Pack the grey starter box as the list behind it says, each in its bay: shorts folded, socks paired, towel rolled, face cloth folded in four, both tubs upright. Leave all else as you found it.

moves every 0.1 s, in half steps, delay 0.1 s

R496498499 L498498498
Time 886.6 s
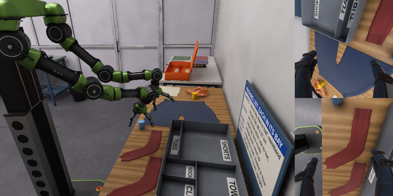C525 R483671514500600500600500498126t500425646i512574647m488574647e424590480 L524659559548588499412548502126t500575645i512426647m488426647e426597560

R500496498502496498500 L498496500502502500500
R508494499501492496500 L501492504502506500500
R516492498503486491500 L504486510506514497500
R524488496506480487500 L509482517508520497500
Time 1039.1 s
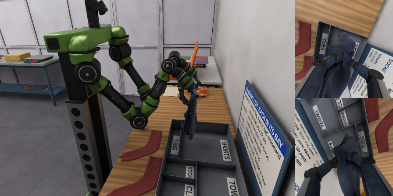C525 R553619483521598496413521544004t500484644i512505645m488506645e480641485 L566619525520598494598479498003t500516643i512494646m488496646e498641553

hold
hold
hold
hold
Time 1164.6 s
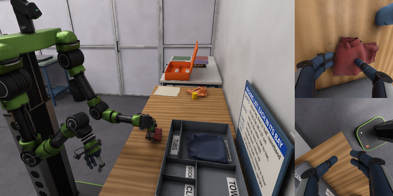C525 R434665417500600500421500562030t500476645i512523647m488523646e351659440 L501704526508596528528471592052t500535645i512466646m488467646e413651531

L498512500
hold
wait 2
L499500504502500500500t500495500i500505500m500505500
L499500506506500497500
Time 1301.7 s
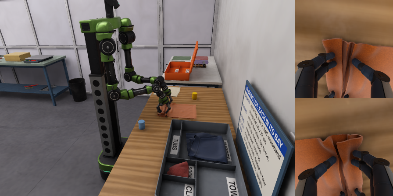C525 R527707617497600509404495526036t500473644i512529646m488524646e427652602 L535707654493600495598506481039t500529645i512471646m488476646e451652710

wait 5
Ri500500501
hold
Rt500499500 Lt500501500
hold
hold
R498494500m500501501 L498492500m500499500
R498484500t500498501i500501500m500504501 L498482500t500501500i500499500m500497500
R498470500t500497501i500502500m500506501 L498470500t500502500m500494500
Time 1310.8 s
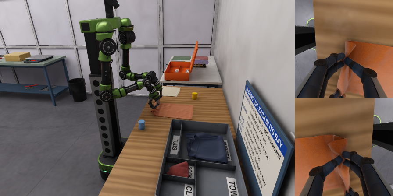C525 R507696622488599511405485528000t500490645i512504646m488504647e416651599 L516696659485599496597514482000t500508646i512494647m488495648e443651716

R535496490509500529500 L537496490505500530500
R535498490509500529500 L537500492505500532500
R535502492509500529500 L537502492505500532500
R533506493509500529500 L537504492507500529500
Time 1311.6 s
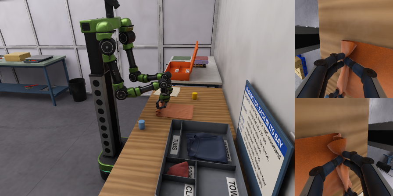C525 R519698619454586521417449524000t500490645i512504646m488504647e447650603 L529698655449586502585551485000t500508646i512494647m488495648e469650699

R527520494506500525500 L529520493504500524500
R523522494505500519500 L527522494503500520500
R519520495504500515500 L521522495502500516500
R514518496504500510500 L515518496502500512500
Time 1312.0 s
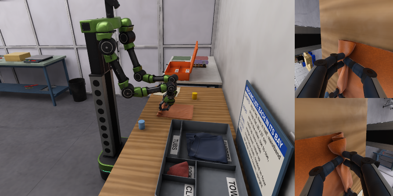C525 R524702617441577525426437522000t500490645i512504646m488504647e458646603 L534702654437577504576563486000t500508646i512494647m488495648e480646694

R510512496501500506500 L510514498503500508500
R504508499501500504500
hold
hold
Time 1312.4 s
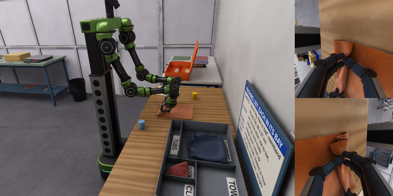C525 R526704617438574525429433521000t500490645i512504646m488504647e462645603 L536704654433574505573567487000t500508646i512494647m488495648e483645693

hold
R494496501499500494500 L494496501499500496500
R488492502496500488500 L488492502498500490500
R481484505495500483500 L481486505495500483500
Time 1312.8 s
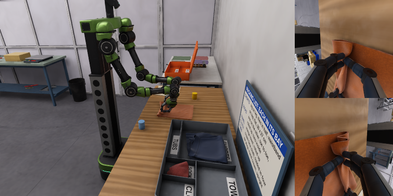C525 R526704617439575525428434521000t500490645i512504646m488504647e459646603 L536704654434575505574566487000t500508646i512494647m488495648e482646694

R475480506492500477500 L475480506494500477500
R471476507492500473500 L469476507493500471500
R467474507491500469500 L467474507495500468500
R465476508491500467500 L465476508495500466500
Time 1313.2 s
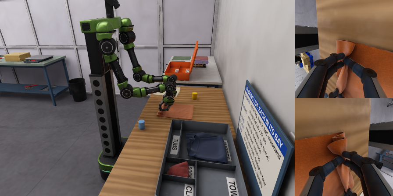C525 R522701618451584521419447524000t500490645i512504646m488504647e447650603 L532701655447585503583553485000t500508646i512494647m488495648e470650699

R461480510491500467500 L463478508495500466500
R461484510491500467500 L459484508493500467500
R459486510491500467500 L459486510493500467500
R457488509491500467500 L457490511495500466500
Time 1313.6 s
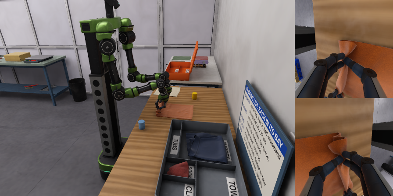C525 R516697619470594516410466527000t500490645i512504646m488504647e430652602 L526697656466594499593534483000t500508646i512494647m488495648e455652707

R457490509491500467500 L457490511495500466500
R457494511491500467500 L457494511495500466500
R457498511491500467500 L457498511493500467500
R461508508491500471500 L461508510493500469500
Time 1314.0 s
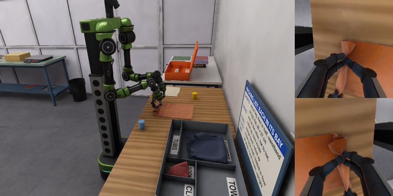C525 R509696621490599511405487528000t500490645i512504646m488504647e413651598 L519696658486599496598513482000t500508646i512494647m488495648e441651718

R469518507492498475500 L469518507494500473500
R488530502 L488528502498500486500
R506536499500500498500 L506536499500500500500
R519534495504500510500 L521536495502500510500
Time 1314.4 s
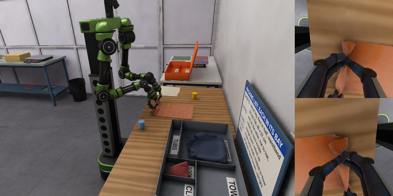C525 R505700622503600506404501527000t500490645i512504646m488503647e406649594 L515699659500600493598499482000t500508646i512494647m488495648e436649724

R525530494504500515500 L525530494502500516500
R523522494504500515500 L523522494502500516500
R515514496504500512500 L516514498502500512500
R508508497503500508500 L508508499501500508500
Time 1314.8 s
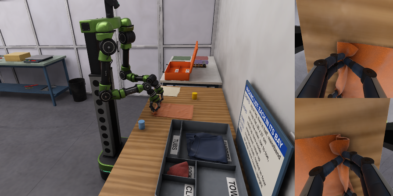C525 R509705621495599509404492528000t500490645i512504646m488504647e413651598 L519705658491599495598508482000t500508646i512494647m488495648e441651718

hold
hold
hold
Rt500522488i500485492m500483491 L498500500500500498500t500476486i500517490m500519489
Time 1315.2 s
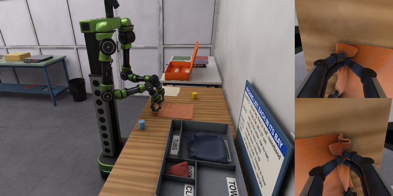C525 R510705621492599510404490527000t500490645i512504646m488504647e414651598 L520705658488599495598511482000t500508646i512494647m488495648e442651717

R498502500498500498500t500506496i500500498m500499497 Lt500493494i500502496m500503495
R496500501497500496500t500488500i500518501m500518500 L498498500499500496500t500514499i500484499m500484499
Rt500481501i500523501m500519500 L498498500499500496500t500522500i500481500m500482499
R496500499499500496500t500478501i500524501m500525500 L498498500499500496500t500524501i500477500m500476500
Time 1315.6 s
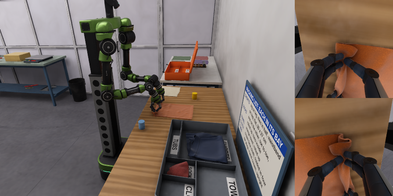C525 R510705621494599509404491528016t500482645i512516646m488515646e413651598 L520705658490599495598509482015t500517645i512484646m488485646e441651718

R498498500499500496500t500486500i500513500m500515500 L498496500499500496500t500513500i500487500m500485500
R498494500499500492500t500496500i500505500m500507500 L498494500499500492500t500504500i500494500m500493500
R498490502496500490500 L498492500498500490500i500499500
R496488501496500488500i500499500 L496490501498500488500
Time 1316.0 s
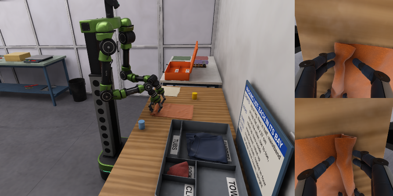C525 R510705621497600508404495528042t500470645i512529647m488529646e411650597 L520705658494600494598505482041t500530645i512471646m488472646e439651719

R496488501496500488500 L496488503498500490500
R495484495498500490500 L497484507498500490500
R495480491499500492500 L499480508499500492500
R494476487497500492500 L500476512499500492500
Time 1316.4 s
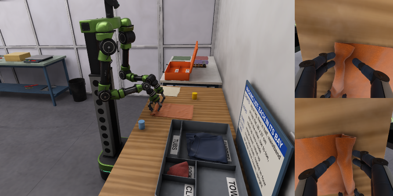C525 R509702620504600507404502528040t500471646i512528647m488528646e408650596 L520702658500600493598499482041t500530645i512471646m488472646e437650722

R494476485497500492500 L500474512499500492500
R494476485497500492500 L500476514499500492500
R494476487499500494500 L500476512499500492500
R495484491499500496500 L500484510
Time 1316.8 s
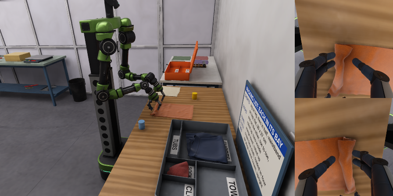C525 R508698617508600505404506528040t500471646i512528647m488528646e405649595 L520698661505600492598494482041t500530645i512471646m488472646e435649724

hold
hold
R500498500
hold
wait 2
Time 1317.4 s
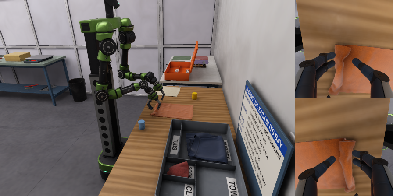C525 R508697617509600505404507528040t500471646i512528647m488528646e404649595 L520697661506600492598493482041t500530645i512471646m488472646e434649724

R488510500496502499500t500505500i500495500m500496500 L490510504502498500500t500495500i500504500m500504500
R476522500494502499500 L481522509504498499500
R468532501492504499500t500505500i500495500m500496500 L474532512508496499500t500495500i500504500m500504500
R468534501492504499500t500504500i500496500m500496500 L474534512508496499500t500496500i500504500m500504500
R476532500i500499500m500499500 L481532507t500499500i500500501m500499500
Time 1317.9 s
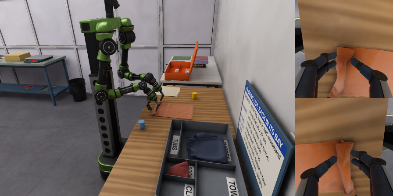C525 R504701617509600501405508529031t500476645i512523647m488525646e401648592 L517701663506600495598493483032t500525645i512475646m488476646e433648727

R488530500t500508498i500494499m500494499 L488530504t500494498i500504499m500504499
R496528501t500502500i500499500m500499500 L496528501t500499500i500503500m500502500
R498526500t500506498i500495499m500495499 L498526500t500495499i500504499m500504500
R498518500t500497501i500501501m500500501 L500518500t500491497i500507498m500507498
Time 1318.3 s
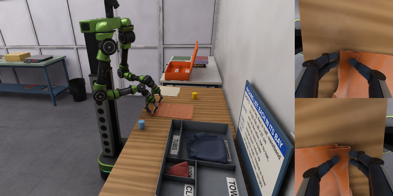C525 R502706616509600499405509530023t500481645i512520646m488521646e400647591 L515706663507600497598493484026t500521645i512478646m488478646e432648728

Rt500496501 Lt500499500i500501500m500501500
R498504500 Lt500504502i500499501m500499501
Rt500495502i500501500 Lt500508503
Lt500508503
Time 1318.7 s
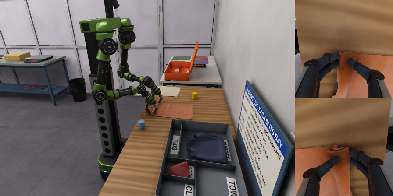C525 R502707617510600499405510530024t500480645i512520647m488521647e400647591 L515707663507600497598493484020t500518644i512480646m488480646e433648728

Rt500495502 Lt500507502
Lt500506502
Rt500496501 Lt500506502
Rt500504501i500495500m500494500 Lt500498501i500505500m500505500
R502504500500500500500t500505500 L502504500500500498500t500496500
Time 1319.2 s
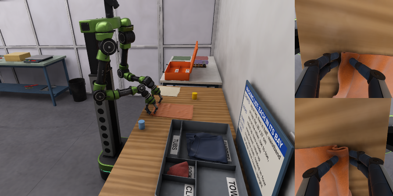C525 R502707617510599499405510529024t500479646i512520647m488520647e400647591 L515707663507600497598492484024t500522646i512480647m488480647e432648728

R504504499497500496500t500505500i500495500 L504504499499500496500t500495500i500505500m500505500
R504506499497500496500t500506500i500494500m500494500 L504504501501500494500t500495500i500505500m500505500
R504504497497500494500t500506500i500495500m500494500 L504504499499500494500t500495500i500505500m500505500
R504504497499500494500t500506500i500494500 L504504499499500494500t500495500i500505500m500505500
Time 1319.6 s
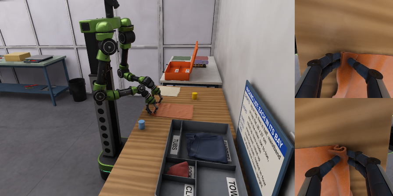C525 R503707616513599498405513529012t500484646i512514647m488514647e400647591 L516707663511599497598489484013t500516645i512486647m488486647e432648729

R502504498499500494500t500500499i500494500m500494500 L504504499499500494500t500495500i500505500m500506500
R502506500499500496500i500494500m500494500 L504504501t500495500i500505500m500506500
R504506499497500496500i500494500m500494500 L504504499499500494500t500495500i500506500m500506500
R506504497497500494500i500493499m500493499 L504504499499500494500t500495500i500506500m500506500
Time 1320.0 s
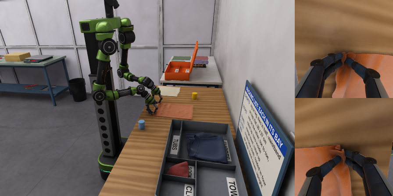C525 R504708616516599497406517529006t500485645i512508647m488508648e399647590 L517707663515599496598485484004t500512646i512491647m488491648e432648729

R506502497499500494500t500499501i500493499m500493499 Lt500495500i500506499m500507499
Rt500499501i500493499m500493499 L502506502500500498500t500500499i500507499m500508499
Rt500506498i500494497m500494497 L502506502t500497499m500505498
Rt500517493i500488494m500487493 Lt500487494i500511495m500512494
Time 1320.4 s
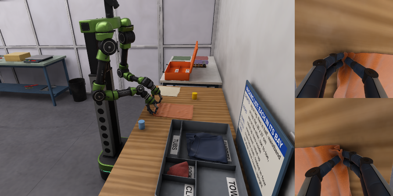C525 R505707616519598496406519529002t500483646i512503647m488503647e399647590 L518707663517598495597482484002t500512646i512494648m488493648e432647730

Rt500526487i500482489m500481489 Lt500477489i500517491m500518491
Ri500482490 Lt500472484i500521488m500522488
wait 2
Lt500474485
L498502502
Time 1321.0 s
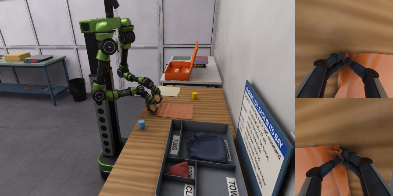C525 R505708616519598496406520529000t500486644i512501646m488501646e399647590 L518707663517598495597482484000t500510645i512495647m488494647e432647730

R494500501500500502500 L494500503
R490496502501502504500 L490496504500500502500
R482492503501502506500 L485492504501498504500
R476488504502502510500 L479488505501498508500
R472482504504502512500 L475482506502498512500
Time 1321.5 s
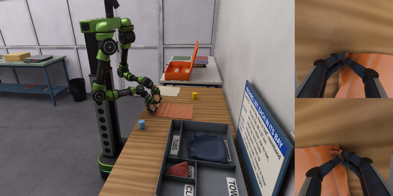C525 R503707616517598497406517530000t500487644i512501646m488501646e398646589 L516707664516599496598484485000t500510645i512495647m488495647e431647731

R472480504504502515500 L473478508502498514500
R474476502507502519500 L475476508503498518500
R480476501508500523500 L481476509504500524500
R490474500508500525500 L495476505504500528500
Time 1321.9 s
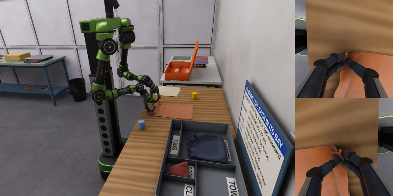C525 R498703617507600500405507531000t500487644i512501646m488501646e398647590 L511703665506600497599493486000t500510645i512494647m488495647e431647731

R502476498509500529500 L507476503505500530500
R511478494509500529500 L514478500505500530500
R515482494511500531500 L518482497505500532500
R519486493511500531500 L520486497505500532500t500474486
